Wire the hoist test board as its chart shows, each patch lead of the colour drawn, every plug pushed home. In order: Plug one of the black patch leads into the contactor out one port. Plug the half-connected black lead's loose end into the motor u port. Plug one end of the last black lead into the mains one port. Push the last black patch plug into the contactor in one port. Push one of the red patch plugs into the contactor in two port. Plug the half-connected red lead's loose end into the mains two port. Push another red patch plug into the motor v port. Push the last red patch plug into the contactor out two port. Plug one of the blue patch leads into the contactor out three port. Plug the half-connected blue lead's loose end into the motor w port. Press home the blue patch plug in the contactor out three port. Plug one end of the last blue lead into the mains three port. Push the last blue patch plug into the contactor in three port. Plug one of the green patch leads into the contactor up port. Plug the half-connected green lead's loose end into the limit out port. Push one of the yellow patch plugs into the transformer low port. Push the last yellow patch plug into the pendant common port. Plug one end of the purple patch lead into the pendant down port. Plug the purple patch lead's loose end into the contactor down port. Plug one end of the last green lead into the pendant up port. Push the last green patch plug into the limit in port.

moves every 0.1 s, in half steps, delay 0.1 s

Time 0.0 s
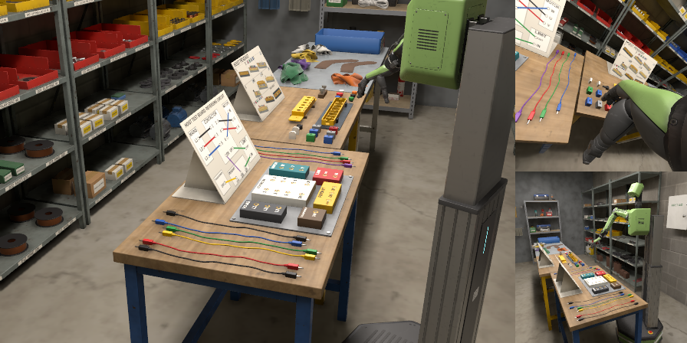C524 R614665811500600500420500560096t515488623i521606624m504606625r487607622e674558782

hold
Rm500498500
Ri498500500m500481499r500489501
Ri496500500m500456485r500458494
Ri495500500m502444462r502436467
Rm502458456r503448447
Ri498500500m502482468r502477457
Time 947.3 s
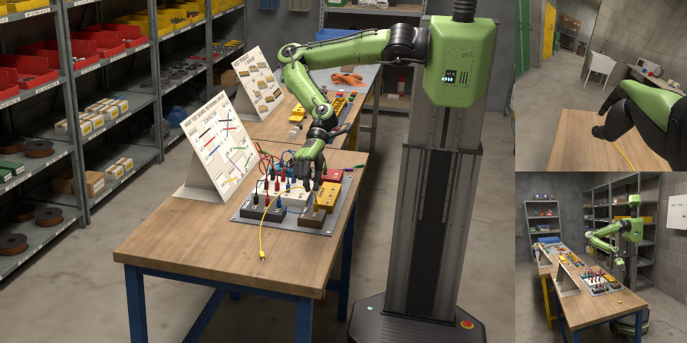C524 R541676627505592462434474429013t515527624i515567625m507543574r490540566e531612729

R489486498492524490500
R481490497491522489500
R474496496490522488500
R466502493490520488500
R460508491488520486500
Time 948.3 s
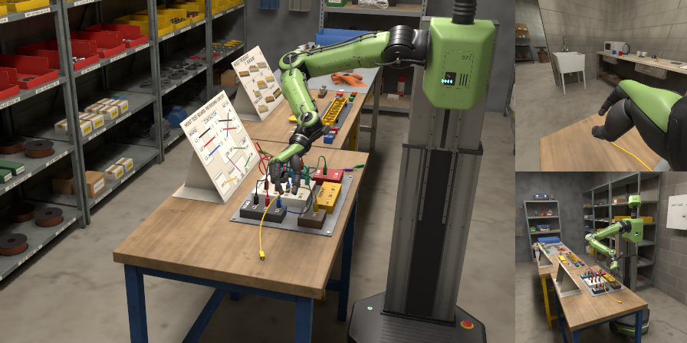C524 R521679623510580441409483462013t515527624i515567625m507543574r490540566e535622731

R442548501484514485500
R445550501484514485500
R449554502484514485500
R456558503485514487500
R467562500487514488500
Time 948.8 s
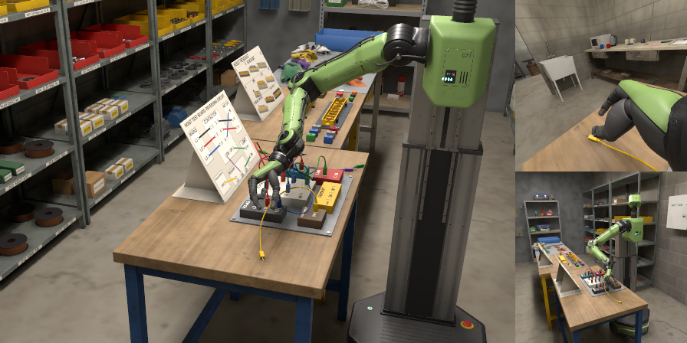C524 R507693624513569429403492476013t515527624i515567625m507543574r490540566e543638731

R479564497488514489500
R491560492492512490500
R501552487495510493500
R505542486498506496500
R506528487500504497500
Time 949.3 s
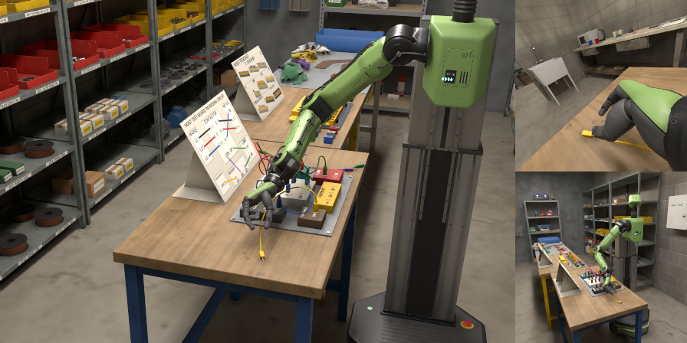C524 R505707621511563423401499485013t515527624i515567625m507543574r490540566e554653725

R504514493
hold
hold
hold
R501500496
R501502493
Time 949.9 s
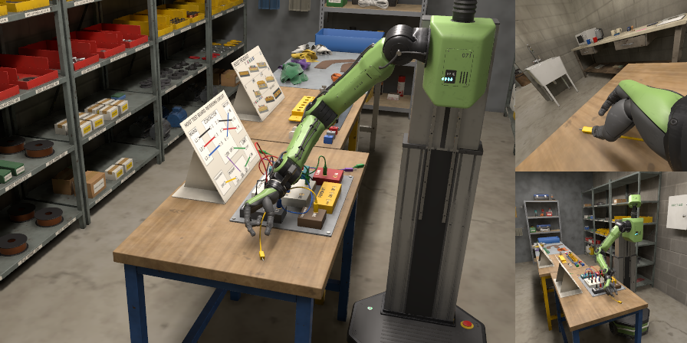C524 R506709620511563423401499486013t515527624i515567625m507543574r490540566e555655723

R502504491499500499500
R502504491
R501504490500500500500
R501504487
R502506486500502500500
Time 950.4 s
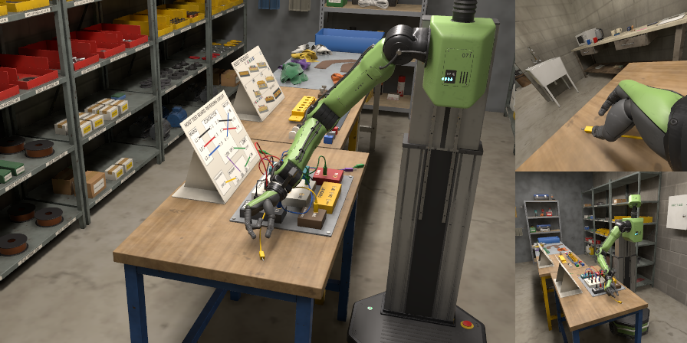C524 R506710618510562422401499486013t515527624i515567625m507543574r490540566e557657720

R504506487
R502508489
R502508489
R504508487
R502508486500502500500
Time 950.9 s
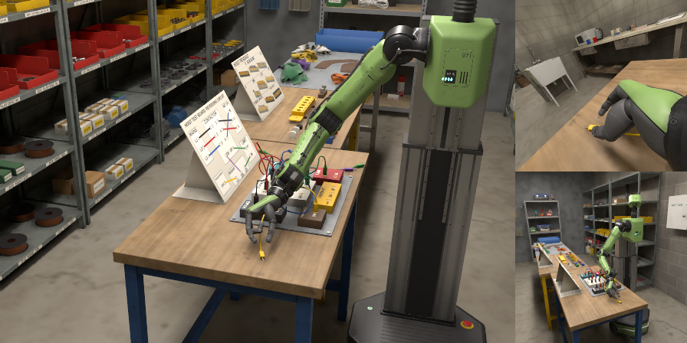C524 R507712614510562422401499487013t515527624i515567625m507543574r490540566e559660717

R501510487
R501512490
R501512493503502500500
R501510493
R503512494
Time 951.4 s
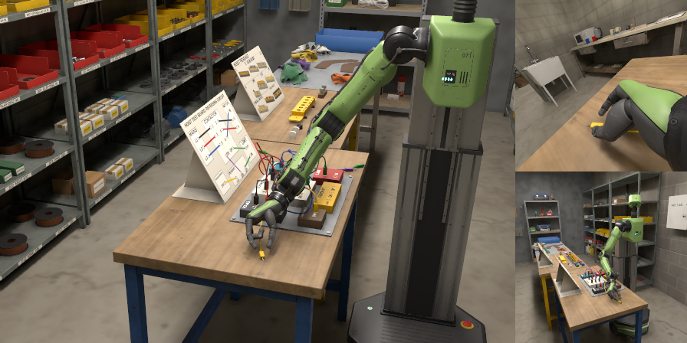C524 R507715612509563423401500489013t515527624i515567625m507543574r490540566e561662713

R501512496
R501510496
R501508496
R500508497503500500500
R500506497
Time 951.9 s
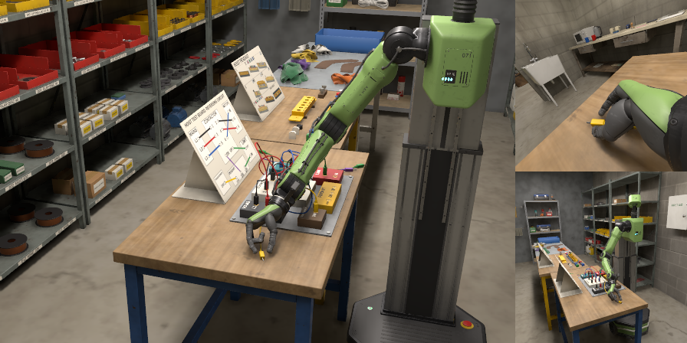C524 R507718611509564423401500489013t515527624i515567625m507543574r490540566e562663710

R501506499500500500500
R501506499
hold
R500502497
R500504500
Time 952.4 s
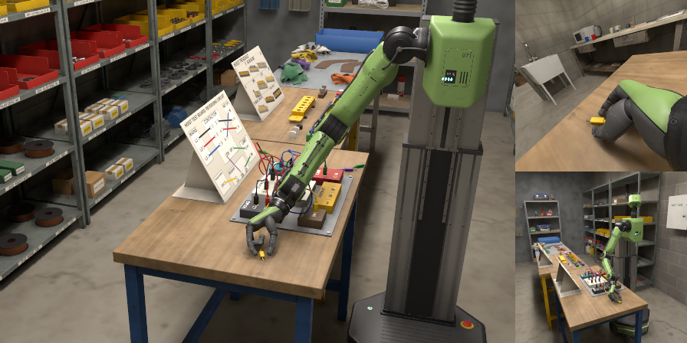C524 R507719610509564423401500489013t515527624i515567625m507543574r490540566e563664709

R500504500
hold
R500502500
Rt500504500i500496500
Rt499505500i500495500
Rt499505500i500495500
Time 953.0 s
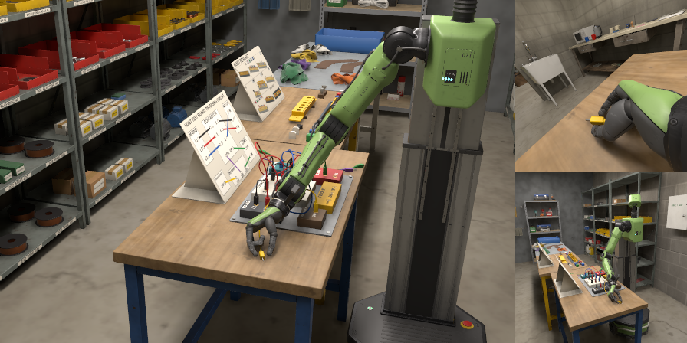C524 R507720611509564423401500489009t516530625i515564626m507543574r490540566e563664709

Rt499505500i500495500
Rt499505500i500495500
Rt499505500i501494500
Rt499505500i501494500
Rt499507498i501493498
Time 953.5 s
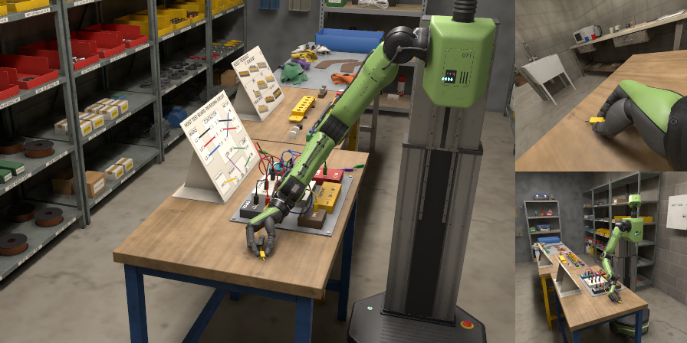C524 R507720611509564423401500489002t516534625i516559626m507543574r490540566e563664709

Rt500517494i502483494m500500498r500500497
Rt501525490i504475489m500500497
Ri504477491m500500497r500500497
R500500500t502526490i505475489m500500497r500500497
R500496500t501523491i502477490m500500497
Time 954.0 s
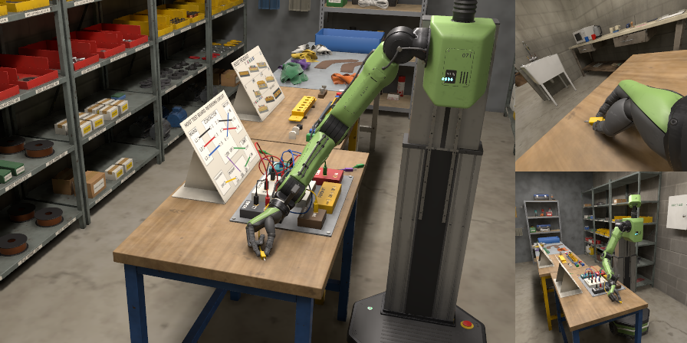C524 R507720611509564423401500489000t516536625i517558626m507543571r490540562e563664709

R499494499t501521492i502479491m500500497r500500497
R499492499t500514495i502486495m500500497r500500497
R500488500t500513496i499487495m500500497
R501486501t501513496m500500497r500501497
R501486501m500500497
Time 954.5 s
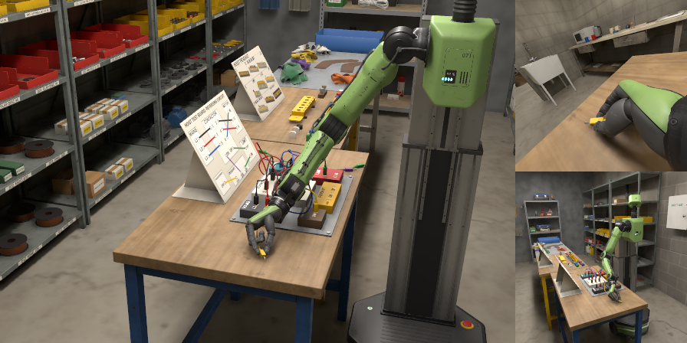C524 R507718611508564423401500489000t514535625i516558626m507543566r490541558e562663710

R500486503499500499500
R500486503497500500500m500501498r500501499
R500484503497498500500
R500482503496498502500
R500482503497498500500
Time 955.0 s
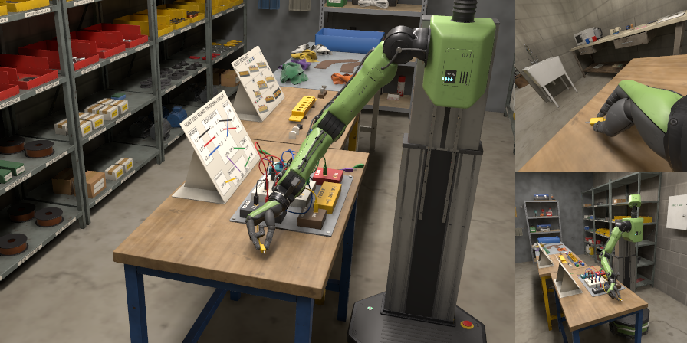C524 R507714611509562422401499488001t514535625i516558626m507544563r490542556e561662713

R500482506497498500500
R499482507497498500500
R499482507497498500500
R499484507497498500500
R499484510
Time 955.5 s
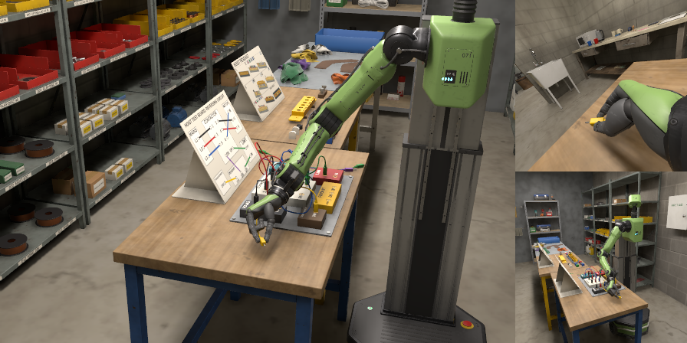C524 R507709613510560421401499487001t514535625i516558626m507544563r490542556e558659717

R499482510499498501500
R498484511
R498486511499498501500
R499486510499498499500
R500488508499498499500
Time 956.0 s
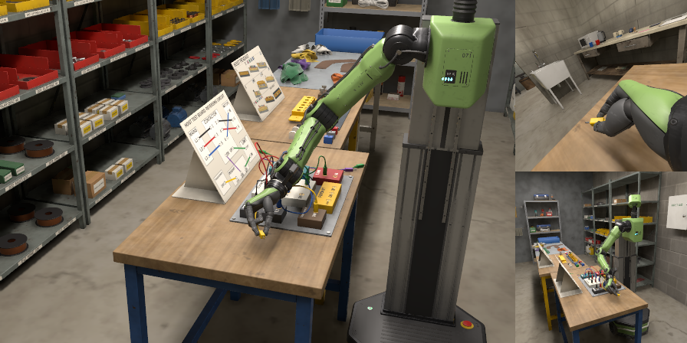C524 R506705616511559420401498485001t514535625i516558626m507544563r490542556e555656721

R500492506500498500500
R502494504
hold
hold
R500500500
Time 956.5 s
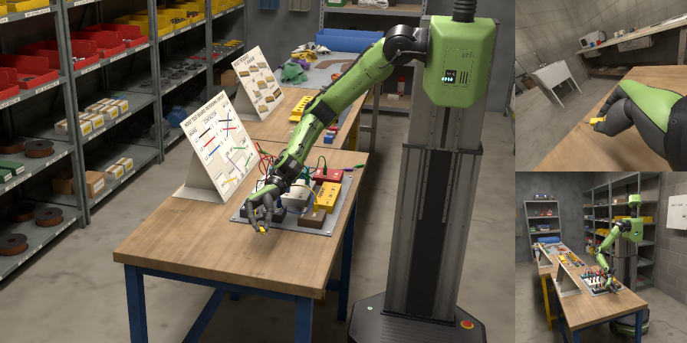C524 R506704617512559420401498484001t514535625i516558626m507544563r490542556e554654723

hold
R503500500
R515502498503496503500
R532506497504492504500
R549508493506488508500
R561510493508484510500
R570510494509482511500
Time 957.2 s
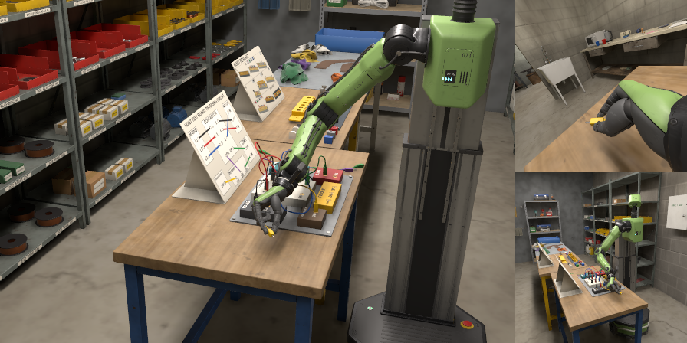C524 R516706616515563424403494476001t514535625i516558626m507544563r490542556e557656724

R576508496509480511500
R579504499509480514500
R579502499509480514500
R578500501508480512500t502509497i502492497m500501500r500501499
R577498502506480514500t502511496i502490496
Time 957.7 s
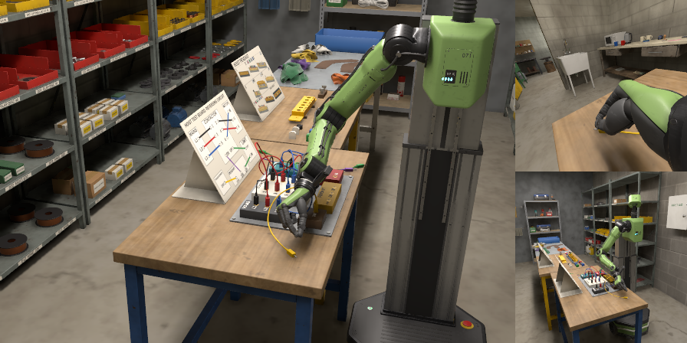C524 R536707615520571433410486459000t515541623i517552624m507545563r490542556e565661728

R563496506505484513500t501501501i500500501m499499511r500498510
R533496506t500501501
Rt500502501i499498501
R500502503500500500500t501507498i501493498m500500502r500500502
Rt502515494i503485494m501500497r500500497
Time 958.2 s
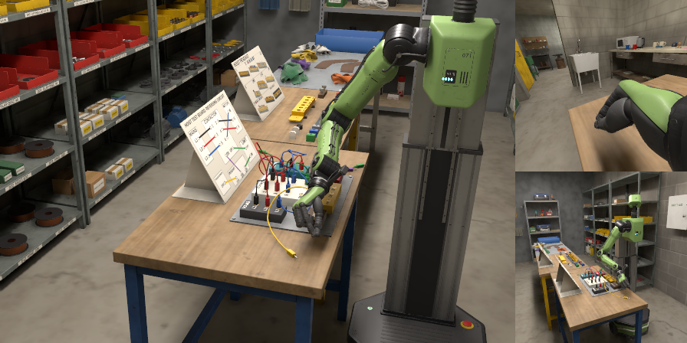C524 R544706615521574436414482452000t514541625i516553626m506543574r490540566e568662730

Rt501506498i501494498
Ri500496499m500500497
R500498500t501501499i499499499m500500499
R499498499t501494500i499506500m500500502r500500502
R497490500t500487500i498516501m500500504r500500503
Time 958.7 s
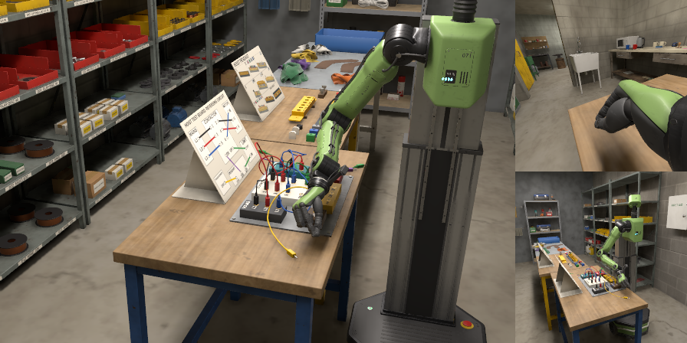C524 R544706616521574436414482452000t515540624i517553625m506543570r490540563e568662730

R496478502t500486500i498514500r500500503
R492464506502498504500t500490500r500500502
R486456512505496507500
R481454521506496508500t500499500
R477454525509494511500
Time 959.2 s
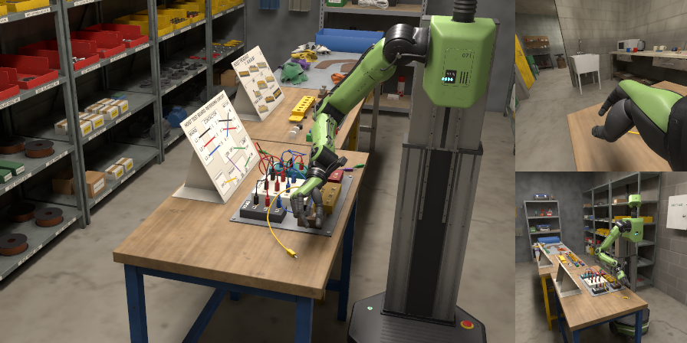C524 R541698618519577438416480450013t515527624i515567625m506543574r490540566e559654733

R476454527512492514500
R476458529516492515500
R479462527518490516500
R481466524518488516500
R488470519518488516500
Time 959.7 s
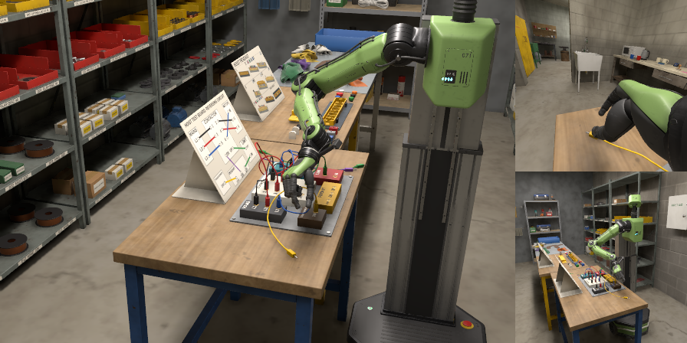C524 R534687626512586451423477440013t515527624i515567625m506543574r490540566e541632735

R489474515518488516500
R491476510515488516500
R492480506515490516500
R489484503512490516500
R483488501511490515500
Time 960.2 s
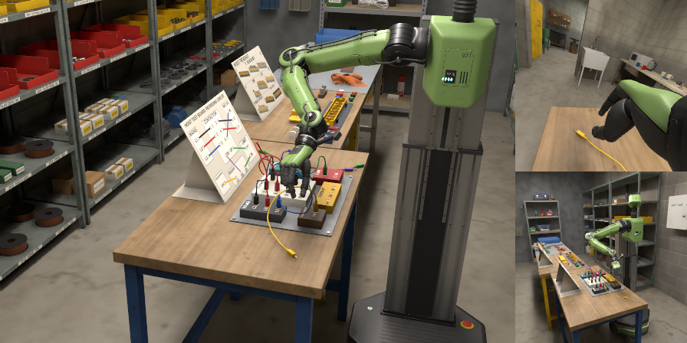C524 R531682629503593464434475430013t515527624i515567625m506543574r490540566e531613730

R479490500509492517500
R476492497506492517500
R474494496505494515500
R476494497506494514500
R479494500506494514500
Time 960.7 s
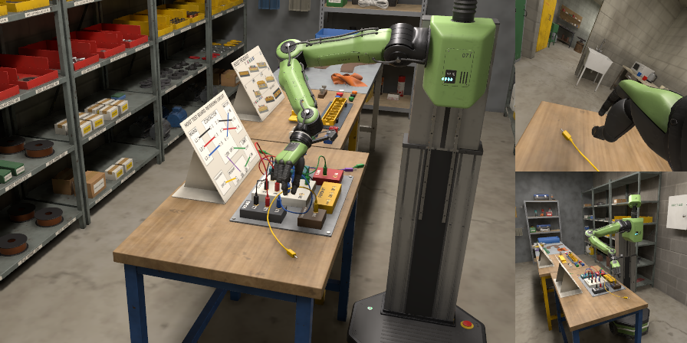C524 R525680628492595470442471424013t515527624i515567625m506543574r490540566e529607726

R482494499506494514500
R486494498506494511500
R490494499505494510500
R496496499505496507500
R497496500503498506500
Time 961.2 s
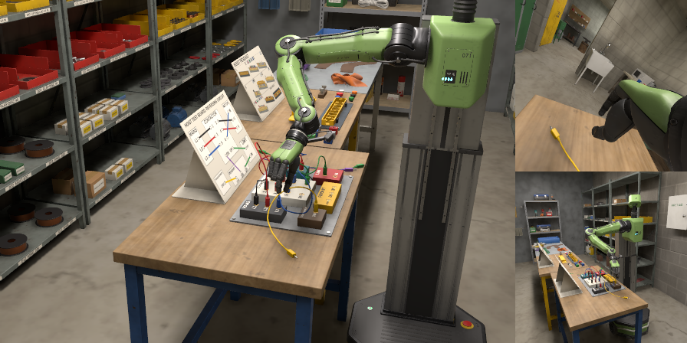C524 R521679628484595474449470419013t515527624i515567625m506543574r490540566e528604724

R500498500
hold
hold
hold
B505500507
B514500523
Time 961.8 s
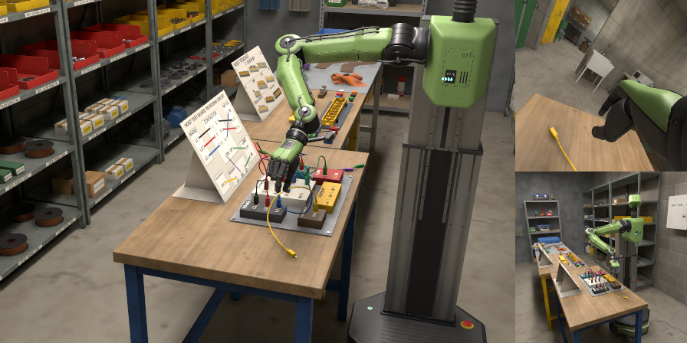C524 R521678628483595475450470419013t515527624i515567625m506543574r490540566e528604724

R501500496500498500500 B525501541
B529502552
B526501548
B516501530
hold
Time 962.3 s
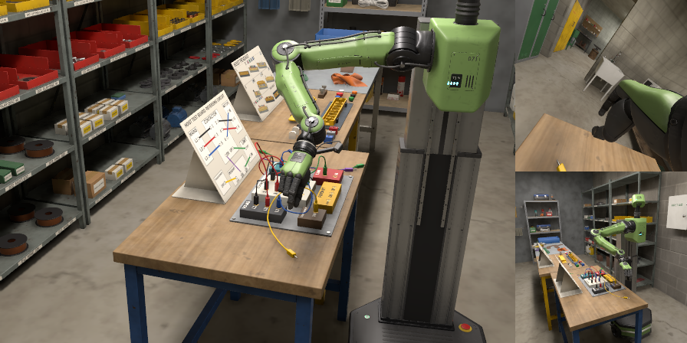C524 R530679598487595473461470413013t515527624i515567625m506544574r490540566e525604695

R500494513
hold
R499502498
hold
hold
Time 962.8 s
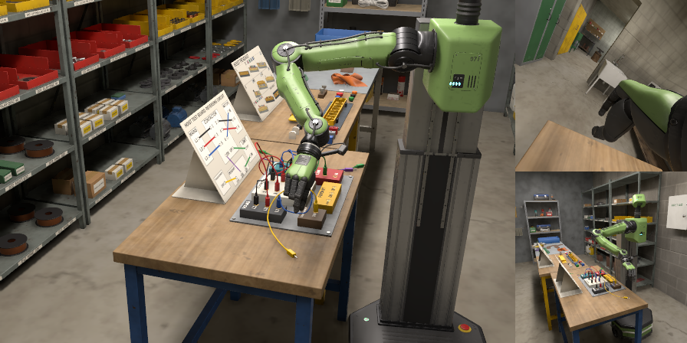C524 R531679598487595472462470412013t515527624i515567625m506543574r490540566e525604694

hold
R500498503
hold
hold
R499502498500500497500
